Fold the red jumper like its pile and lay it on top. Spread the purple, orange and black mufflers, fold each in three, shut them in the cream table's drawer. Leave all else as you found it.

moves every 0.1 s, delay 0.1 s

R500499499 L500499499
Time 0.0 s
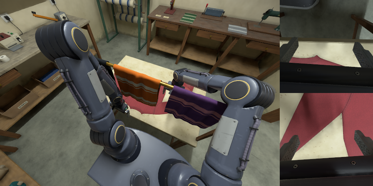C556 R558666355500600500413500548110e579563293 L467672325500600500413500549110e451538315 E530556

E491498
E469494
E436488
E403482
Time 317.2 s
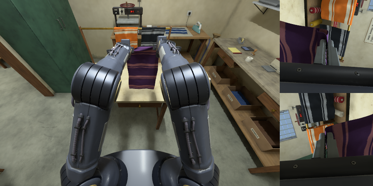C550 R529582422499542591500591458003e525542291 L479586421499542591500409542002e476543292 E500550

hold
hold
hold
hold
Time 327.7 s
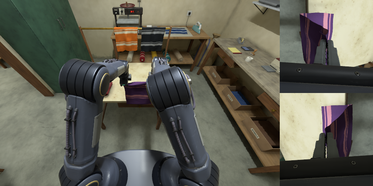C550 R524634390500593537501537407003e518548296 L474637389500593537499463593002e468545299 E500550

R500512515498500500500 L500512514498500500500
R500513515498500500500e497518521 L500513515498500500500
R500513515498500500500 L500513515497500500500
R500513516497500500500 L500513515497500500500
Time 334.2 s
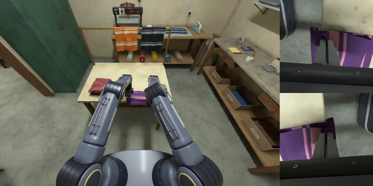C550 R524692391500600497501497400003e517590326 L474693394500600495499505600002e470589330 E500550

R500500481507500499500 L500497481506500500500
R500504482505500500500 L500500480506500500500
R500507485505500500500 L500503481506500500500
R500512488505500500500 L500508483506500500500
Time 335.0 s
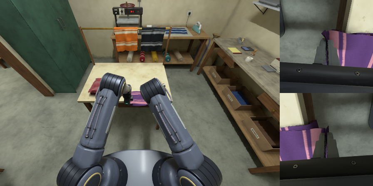C550 R525699382500599513501513401003e514583322 L474697382500599513499487599002e473577325 E500550

L500501494505500500528
R500499499 L501498492507500500500
L500497491508500500500
L500498491509500500500
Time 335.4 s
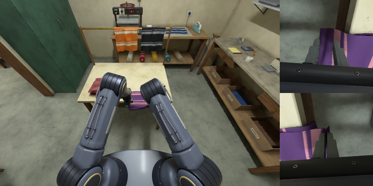C550 R525700381500599514501514401003e514583322 L474698379500598521499479598030e473574323 E500550

L500498492510500500500
L500499490513500500500
L500500488515500500503
L501500487516500500500
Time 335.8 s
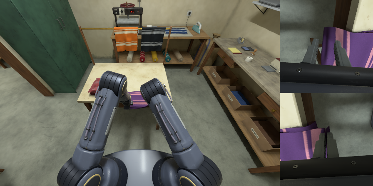C550 R525700381500599514501514401003e514583322 L474697376500593537499463593030e475571321 E500550

L501500488517500500504
L500501490517500500500e505509503
L500501493517500500506
L499501495518500500500
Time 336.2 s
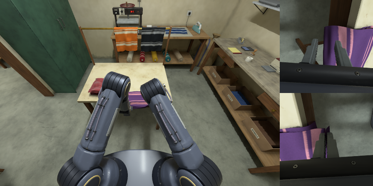C550 R525700381500599514501514401003e514583322 L474698372499581559499441581036e478574321 E500550

L501501496518501500500
L501501499517500500500
L500501500517500500500e505528510
L500503500517500500500e498532513
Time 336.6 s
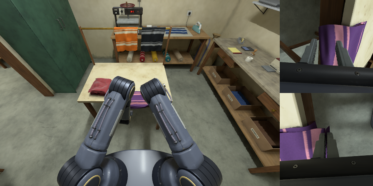C550 R525700381500599514501514401003e514582322 L475698371499564577500423564036e483585324 E500550

L499504500517500500500
L501505500518500500500
L501505500518500500500
L500506499517500499500
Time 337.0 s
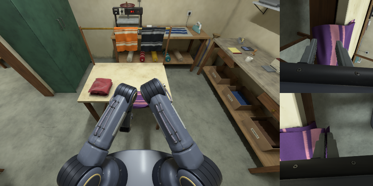C550 R525700381500599514501514401003e514583322 L474700371499545589500411545036e484597327 E500550

L499508499517500500503
L500508499517501500500
L500509499517501500500
L500510499517500500500
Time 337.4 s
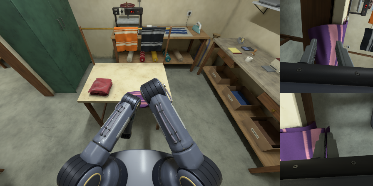C550 R525700381500599514501514401003e514583322 L474704371499519598500402519039e488620327 E500550

L500511499517500500500
L500512499517500500500
L501511498516500500500e491542492
L501510497513500500500e478533499
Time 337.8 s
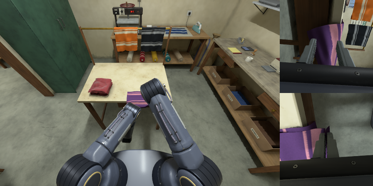C550 R525700381500599514501514401003e514583322 L474709371499494600500400494039e487639323 E500550

L500507498509500499500e469523505
L499502500505500500500e476512505
Le491504502
hold
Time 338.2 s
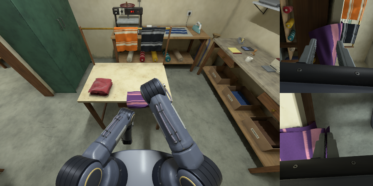C550 R525700381500599514501514401003e514583322 L474712370499482598501402482039e478645325 E500550

hold
hold
hold
hold
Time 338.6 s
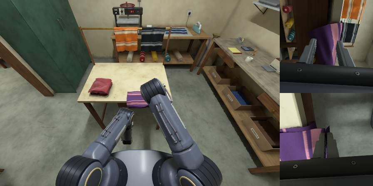C550 R525700381500599514501514401003e514583322 L474712370499483598501402483039e478645325 E500550

L500499499
Re498503499 Le499500502
Re498504497 Le500500503
Re499505496 L500499499e501501504
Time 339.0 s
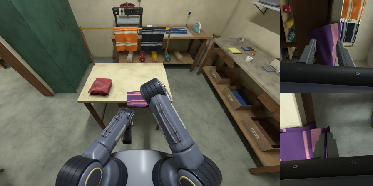C550 R525699382500599514501514401003e513582322 L474711370499483598501402483039e478644325 E500550

R500498499e500505495 Le501500505
Re499506495 Le501501505
Re499507494 Le501501505
Re500508494 Le502501505
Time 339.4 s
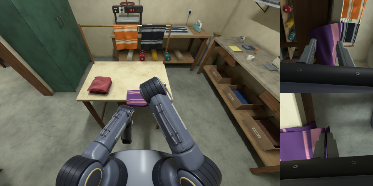C550 R525693382500599514501514401003e513578319 L474705370499483599501401483039e479638327 E500550

Re500509493 Le502501505
Re500510493 Le501501505
Re500510493 Le501501504
Re500509494 Le501501503
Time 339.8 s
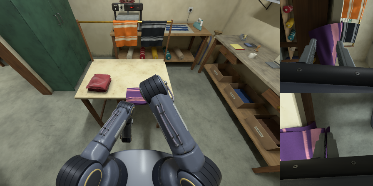C550 R525683382500599514501514401003e513573316 L474696370499483599501401483039e479629329 E500550

R500500499e500508496 Le500502502
Re500507497 Le500502502
L500500499
hold
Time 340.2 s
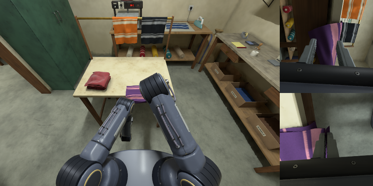C550 R525678382500599514501514401003e513569314 L474689370499483599501401483039e479624330 E500550

hold
hold
hold
hold
L500501500
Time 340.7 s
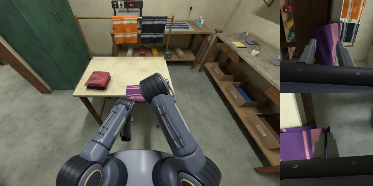C550 R525678382500599514501514401003e513569314 L474690370499483598501402483039e479624330 E500550

L501504503502500499500
L503507506504500499500
L504510509506500500500
L505512512507500500500
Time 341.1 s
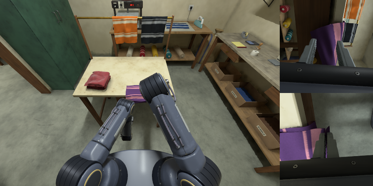C550 R525678382500599514501514401003e513569314 L475693373499477597500403477039e479629329 E500550

L505511514508500500500
L505508515508500500500
L503504515508500500500
L502501516507500500500
